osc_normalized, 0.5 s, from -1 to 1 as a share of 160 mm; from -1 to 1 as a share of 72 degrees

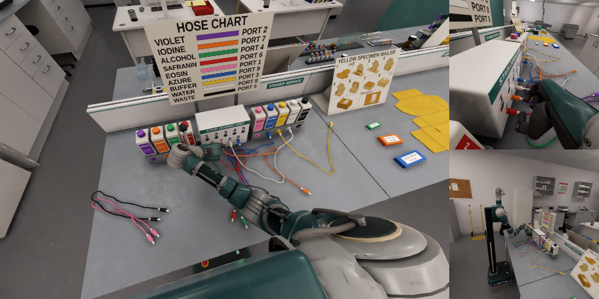R 541 -80 890, 51 -16 -84, -14 -98 10, 12, tips 17 28 106, 17 66 108, 6 43 74, -10 40 66, -21 39 60. Base. Head -15 56. Camera 122 -20 1512, 54 -14 -83, -26 -97 0

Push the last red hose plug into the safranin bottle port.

[-0.001, 0.001, 0.001, 0.002, 0.000, 0.000, 0.75, 0.000, 0.000, 0.000, 0.000, 0.000, 0.000, 0.000, 0.000, 0.000, 0.000, 0.000, 0.000, 0.000, 0.000, 0.000, -0.115, 0.254, 0.000, 0.000, 0.000]
